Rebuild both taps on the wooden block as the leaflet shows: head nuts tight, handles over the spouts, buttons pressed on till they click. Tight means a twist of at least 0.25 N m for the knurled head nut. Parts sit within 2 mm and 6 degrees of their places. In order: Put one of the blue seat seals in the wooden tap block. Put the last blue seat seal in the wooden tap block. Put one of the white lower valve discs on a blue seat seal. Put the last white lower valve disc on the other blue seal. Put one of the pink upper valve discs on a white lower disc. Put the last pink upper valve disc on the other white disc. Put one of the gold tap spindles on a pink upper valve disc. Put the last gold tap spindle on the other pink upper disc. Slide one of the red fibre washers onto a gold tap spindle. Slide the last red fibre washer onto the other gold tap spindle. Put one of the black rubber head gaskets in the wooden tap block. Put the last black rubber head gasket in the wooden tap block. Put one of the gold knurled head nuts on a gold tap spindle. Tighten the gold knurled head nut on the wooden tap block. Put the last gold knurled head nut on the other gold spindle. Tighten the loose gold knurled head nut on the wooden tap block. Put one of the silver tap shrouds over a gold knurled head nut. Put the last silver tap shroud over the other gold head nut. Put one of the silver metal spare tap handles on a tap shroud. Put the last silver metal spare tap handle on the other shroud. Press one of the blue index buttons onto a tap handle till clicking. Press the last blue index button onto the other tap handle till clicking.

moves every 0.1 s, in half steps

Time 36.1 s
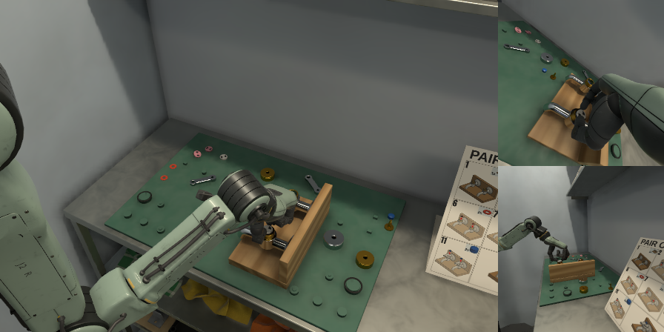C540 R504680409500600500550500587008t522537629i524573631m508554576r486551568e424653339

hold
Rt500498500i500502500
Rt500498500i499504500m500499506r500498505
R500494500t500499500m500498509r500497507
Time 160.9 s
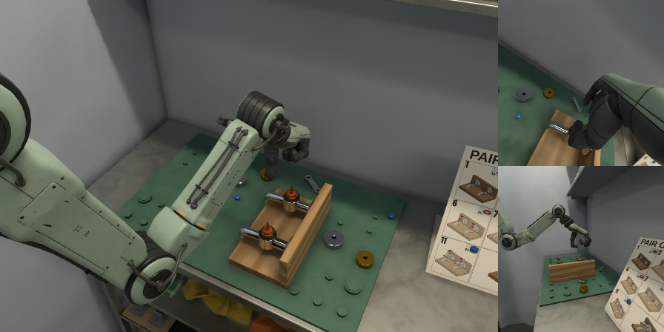C540 R514665444500600500555500584024t523526629i522587630m508552590r487549579e448648362

Rt500497505i500504507m499500505
Rt500488515i501516517m498506526
Rt500475519i505529518m498534551
Rt498468512i505527510m501563550
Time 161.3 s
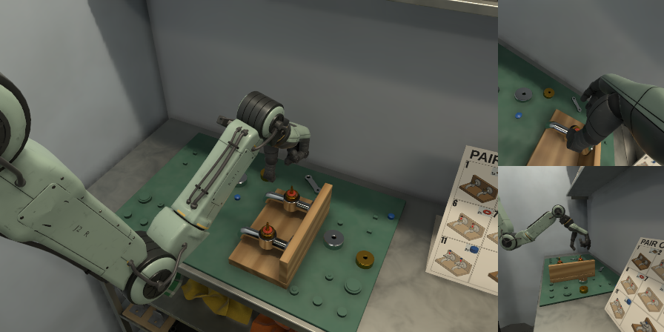C540 R514665444500600500555500584066t523507648i525613650m507571634r487549579e448648362

Rt497474503i504517502m501558529
Ri504504500m501539507
Ri504503499m501517500
hold
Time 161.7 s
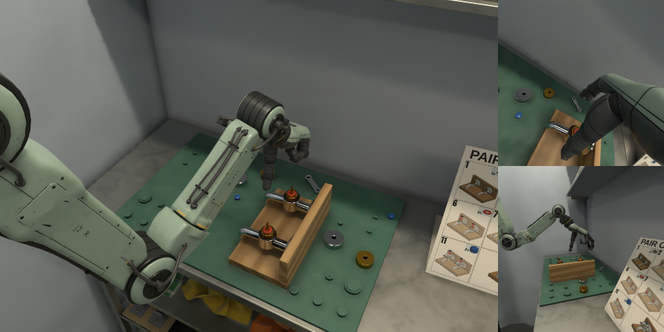C540 R514665444500600500555500584115t520487648i530620651m508624650r487549579e448648362

Rt500501500i501502499m500498499
R499494507t500505501i500498499m500493500
R497490516500498500500t500508501i500495499m500490500
R494500529t500510501i500493499m500489500
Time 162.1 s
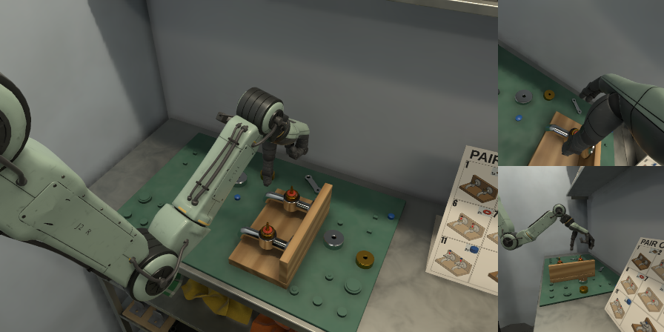C540 R513663447500600500554500584102t520494649i530615650m508616650r487549579e449647364

R491514542500496500500t499510500i501492499m500489500
R488530555500492500500t499510500i501491500m500490500
R487542562500490500500t500510500i500490500m500490500
R486550566502490501500t500511500i500490500m500490500
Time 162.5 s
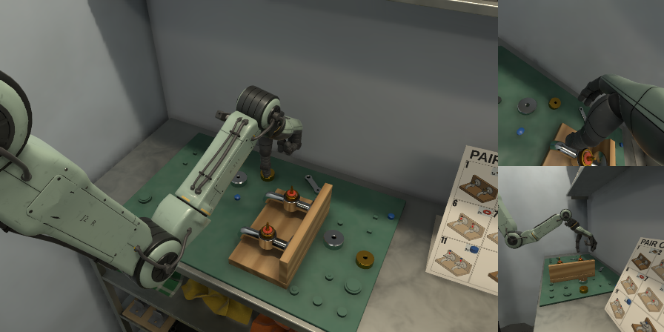C540 R511671459500600499549501587076t519507649i531603650m508602650r487549579e450646369

R486556566502490501500t500511500i500489500m500489500
R488556561501490498500t500510500i500489500m500490500
R489552551503490500500t500510500i500495500m500495500
R492546538503492500500t500502500i500496500m500497500
